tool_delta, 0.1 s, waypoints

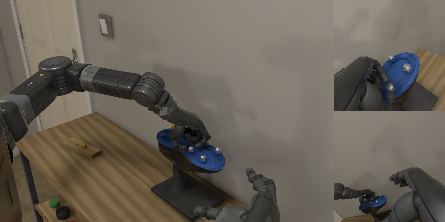R 82 429 561, -44 22 87, 84 -25 48, 96, tips 15 -12 123, 21 106 124, 4 106 125, -13 107 122, -28 104 102. L 35 577 958, 0 100 0, -97 0 -25, 11, tips 17 -28 106, 18 -66 107, 6 -43 74, -10 -39 64, -21 -39 59. Base. Camera 785, -2 43 90, 100 6 0

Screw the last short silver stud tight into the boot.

R500500500500500500500 L500501502501500420499t500499500i500501500m500500500r500499502l500500500 B499500500
